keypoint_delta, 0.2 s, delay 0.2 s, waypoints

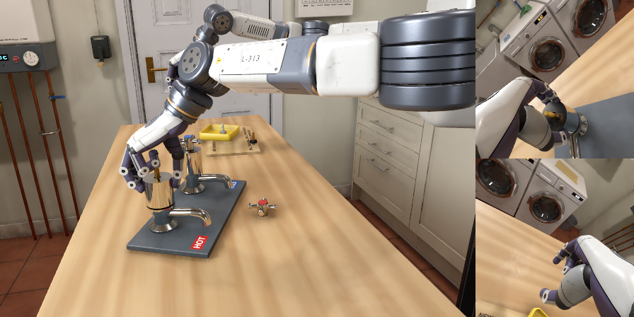R -165 186 1087, -3 100 -2, -100 -3 3, 30, tips 15 15 124, 15 78 125, 6 44 74, -10 40 66, -21 39 60. L -155 266 604, 0 100 0, 100 0 5, 45, tips 15 -15 125, 24 -76 125, 6 -75 125, -10 -42 56, -22 -41 51. Base. Camera 368, -1 35 94, 100 4 0

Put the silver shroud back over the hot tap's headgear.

R500500500500500499500500499t500500500i500501500m500500500r500500500l500500499 L500504500485500500515500501t501484498i499508499m500508498r500500500l500500500 B500500500
